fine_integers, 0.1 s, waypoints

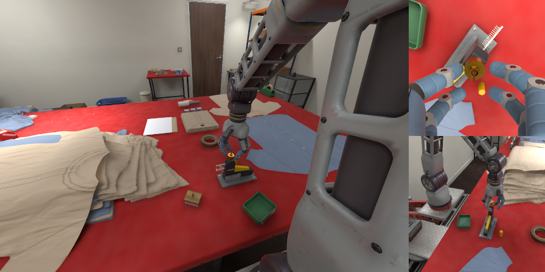R 713 -70 153, 0 0 -100, 77 64 0, 31, tips 18 -24 146, 18 23 146, -18 23 147, -18 -23 147. Base. Camera 321 165 527, 80 -23 -55, -28 -96 0
71311,-7048,15333,-13393,-28376,24,3115,1828,-2380,14649,1842,2335,14650,-1842,2306,14652,-1842,-2303,14652,0,0,0

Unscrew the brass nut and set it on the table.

69876,-7462,15272,-24078,-20224,-46,3111,1807,-2364,14606,1842,2318,14655,-1842,2304,14614,-1842,-2302,14614,1,-3,-1
